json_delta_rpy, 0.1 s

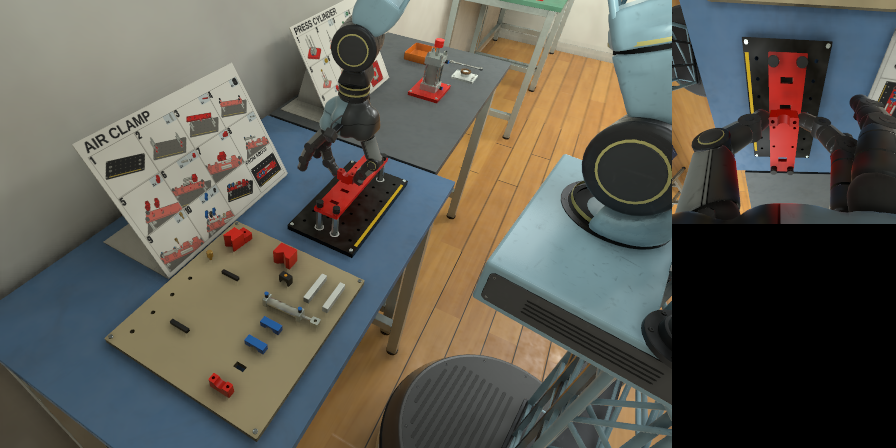R 542 43 985, 0 1 -100, 99 13 0, 34, tips 0 -30 175, 30 94 176, 0 27 178, -30 95 176. Camera 110 683 1547, 42 -60 -68, -79 -61 5

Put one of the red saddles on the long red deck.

{"arm": {"position": {"x": 0.8, "y": 0.0, "z": -6.8}, "grip": 0.13}}
